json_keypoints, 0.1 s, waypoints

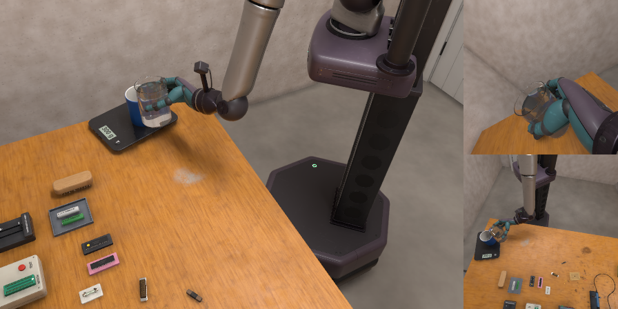R 511 337 154, 87 38 -30, 38 -92 -7, 72, tips 14 3 124, 21 90 125, 4 91 125, -13 91 122, -27 89 109. Camera 57 1057 808, 21 -66 -72, -95 -32 1
{"arm": {"points": [406.3, 291.7, 190.4, 493.8, 379.9, 157.4, 528.5, 294.5, 150.7], "thumb": [14.2, 3.2, 124.4], "index": [20.8, 90.0, 125.3], "middle": [3.9, 91.1, 125.4], "ring": [-13.1, 91.0, 121.6], "little": [-27.3, 88.8, 109.3]}}

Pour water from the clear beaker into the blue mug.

{"arm": {"points": [433.9, 275.2, 226.4, 513.4, 362.1, 181.1, 536.5, 292.4, 155.0], "thumb": [17.1, 38.8, 120.4], "index": [20.8, 70.3, 124.4], "middle": [4.1, 79.3, 124.3], "ring": [-12.8, 86.5, 121.7], "little": [-27.2, 88.6, 109.7]}}
